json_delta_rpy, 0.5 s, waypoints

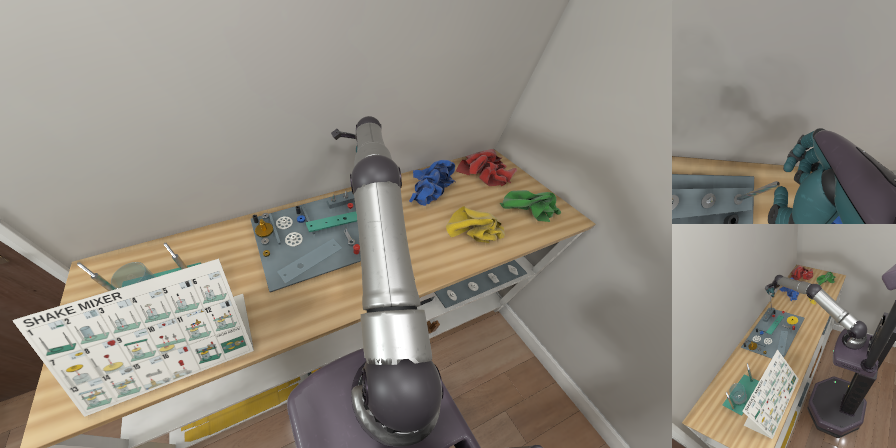R 789 -290 190, 0 0 -100, 88 -47 0, 10, tips 17 29 107, 18 64 108, 6 43 74, -10 40 66, -22 39 59. Base. Camera 16 123 833, 61 -24 -75, -37 -93 0

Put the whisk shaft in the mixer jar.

{"arm": {"position": {"x": 0.1, "y": 0.8, "z": -25.0}, "rotation": {"roll": -0.1, "pitch": -0.2, "yaw": 0.0}, "grip": 0.02, "thumb": {"thumb_x": 0.0, "thumb_y": 5.0, "thumb_z": 0.0}, "index": {"index_x": 0.0, "index_y": -6.0, "index_z": 0.1}, "middle": {"middle_x": 0.0, "middle_y": 0.1, "middle_z": 0.2}, "ring": {"ring_x": 0.0, "ring_y": 0.1, "ring_z": 0.0}, "little": {"little_x": 0.2, "little_y": 0.0, "little_z": -0.1}}}
